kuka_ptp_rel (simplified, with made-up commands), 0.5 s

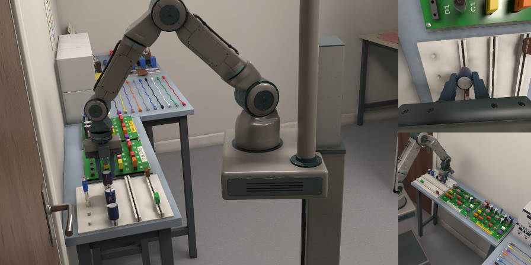R joints -21 37 -10 109 11 34 76, 535 114 66, 1 0 -100, -95 -32 -1, 28. Torso joints 575. Base. Camera 104 1454 725, 9 -93 -36, -100 -7 -6

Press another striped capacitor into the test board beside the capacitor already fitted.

PTP_REL {A1 8.01, A2 -4.42, A3 -0.44, A4 -6.24, A5 -2.57, A6 10.51, A7 -5.77}
GRIP(0.5)
